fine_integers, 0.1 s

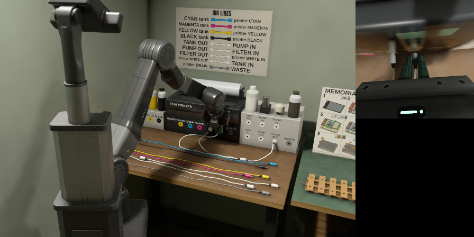R 568 -440 61, 44 -20 -87, -41 -91 0, 11. Camera -968 -224 737, 93 -1 -37, -1 -100 0
56755,-43982,6100,28762,-6137,7417,1125

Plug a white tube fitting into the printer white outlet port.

57680,-44378,6158,28711,-6098,7576,0
